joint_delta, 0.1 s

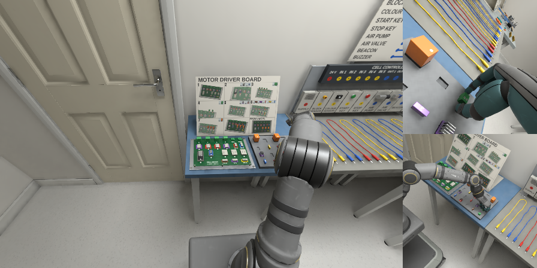R joints 19 28 -19 86 -29 51 74, 446 -347 31, 0 0 -100, -4 -100 0, 12, tips 13 22 105, 13 56 105, 5 37 62. Torso joints 370. Base. Camera 23 153 549, 74 -5 -67, -6 -100 0

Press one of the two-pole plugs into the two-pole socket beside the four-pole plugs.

R500500500500500500500496t500504500i500496500m500500500 B500500500
